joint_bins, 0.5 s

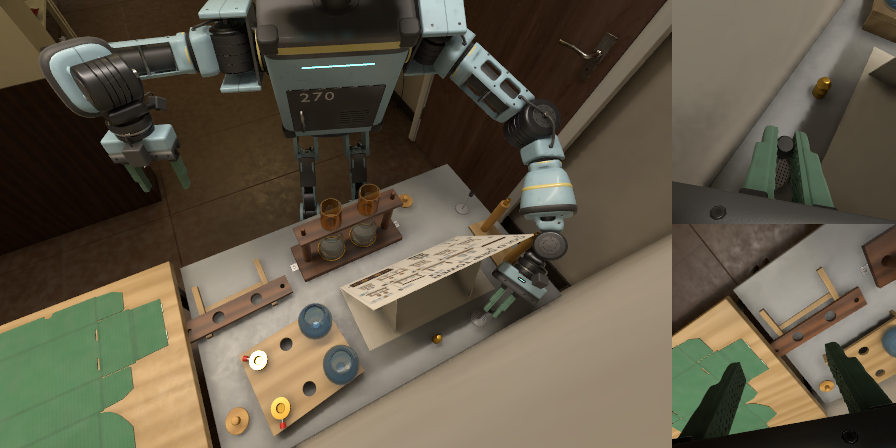R joints 125 80 -79 122 -83 101 -136, 400 -387 1099, 18 0 -98, 1 100 0, 70. L joints 85 48 -85 55 138 -39 102, 659 348 812, 50 -59 -64, -77 -64 -1, 13. Torso joints 442. Base. Camera 837 -76 1604, -51 5 -86, 10 99 0

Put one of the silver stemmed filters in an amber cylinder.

128 128 128 128 128 128 128 162 136 150 130 144 124 117 135 0 128 128 128 128
